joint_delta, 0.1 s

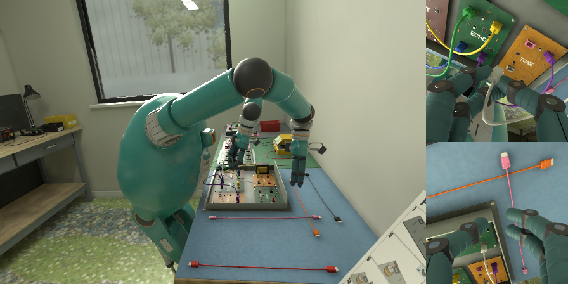R joints 130 56 -116 100 -66 71 -22, 480 -178 121, -9 -12 -99, -18 -97 14, 20, tips 0 -19 146, 12 18 147, -12 18 147. L joints 125 32 -93 112 -56 67 28, 258 -47 129, -35 1 -94, 38 -91 -15, 0, tips 0 8 143, 12 -14 147, -12 6 142. Torso joints 437. Base. Camera 305 -937 501, -13 95 -28, 99 11 -8

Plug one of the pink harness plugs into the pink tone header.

R442538510471460434375500t500500500i500500500m500500500 L523353476391529543544500t500472482i500529485m500516490 T501 B500500500
